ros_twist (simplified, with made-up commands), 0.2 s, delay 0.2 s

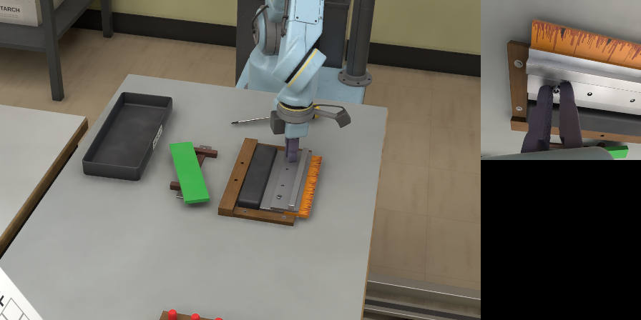R 529 106 31, 0 0 -100, 91 42 0, 9. Camera 1795 258 903, -80 -16 -57, -21 98 3

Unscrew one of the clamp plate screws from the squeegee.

twist: {linear: {x: -0.006, y: 0.004, z: 0.000}, angular: {x: 0.00, y: 0.00, z: 2.17}}
gripper: {position: 0.008}
